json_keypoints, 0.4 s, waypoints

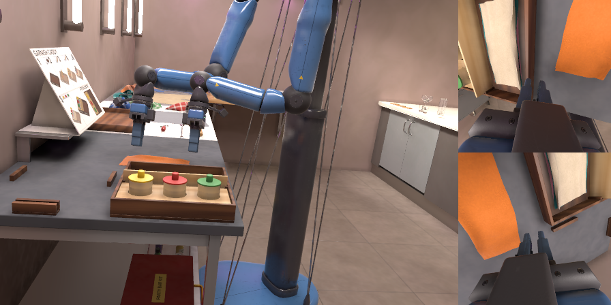R 548 -8 946, 16 27 -95, 46 83 31, 16. L 382 84 947, 15 27 -95, -46 -83 -31, 16. Base. Camera 864 1263 1286, -45 -86 -26, -89 44 10
{"right": {"points": [529.0, -40.4, 1060.0, 539.4, -23.1, 940.4, 555.9, 6.9, 951.6]}, "left": {"points": [364.2, 51.3, 1060.7, 373.9, 68.8, 941.0, 390.6, 98.7, 952.2]}, "base": [0.0, 0.0, 0.000]}

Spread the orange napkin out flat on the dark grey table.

{"right": {"points": [528.7, -39.2, 1060.2, 539.1, -22.0, 940.5, 555.7, 8.1, 951.7]}, "left": {"points": [363.9, 52.5, 1060.7, 373.6, 69.8, 941.0, 390.3, 99.8, 952.1]}, "base": [-1.5, -2.6, -0.052]}
